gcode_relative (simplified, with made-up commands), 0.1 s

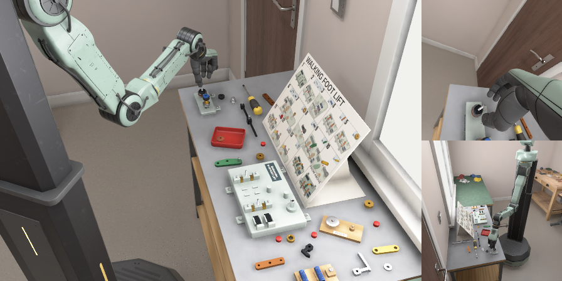R 687 -85 100, 3 -1 -100, 100 1 3, 42, tips 19 26 149, 31 86 150, 8 87 150, -13 48 79. Base. Camera -578 -664 965, 70 31 -65, 37 -93 -5

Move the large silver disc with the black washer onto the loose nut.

G91 G1 X0.5 Y0.8 Z-7.6 A0.0 B0.0 C0.0 S41.9
